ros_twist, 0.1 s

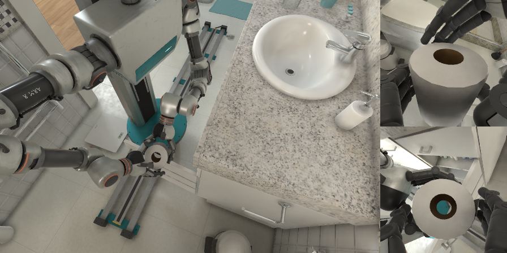R 338 -305 551, 15 70 -70, 62 -62 -49, 120, tips 0 -70 145, 23 68 147, 0 68 146, -23 68 146. L 328 -284 515, 19 -72 -67, -90 -41 18, 90, tips 0 57 145, 23 -51 147, 0 -51 146, -23 -51 146. Base. Camera 623 -460 1323, -28 40 -87, 82 58 0

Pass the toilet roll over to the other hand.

right_twist: {linear: {x: -0.004, y: 0.004, z: -0.009}, angular: {x: 0.00, y: 0.00, z: 0.00}}
right_gripper: {position: 0.100}
right_thumb: {thumb_x: 0.000, thumb_y: 0.048, thumb_z: 0.000}
right_index: {index_x: 0.000, index_y: -0.048, index_z: 0.000}
right_middle: {middle_x: 0.000, middle_y: -0.049, middle_z: 0.000}
right_ring: {ring_x: 0.000, ring_y: -0.048, ring_z: 0.000}
left_twist: {linear: {x: 0.000, y: 0.000, z: 0.000}, angular: {x: 0.00, y: 0.00, z: 0.00}}
left_gripper: {position: 0.075}
left_thumb: {thumb_x: 0.000, thumb_y: 0.000, thumb_z: 0.000}
left_index: {index_x: 0.000, index_y: 0.000, index_z: 0.000}
left_middle: {middle_x: 0.000, middle_y: 0.000, middle_z: 0.000}
left_ring: {ring_x: 0.000, ring_y: 0.000, ring_z: 0.000}
cmd_vel: {linear: {x: 0.000, y: 0.000}, angular: {z: 0.00}}
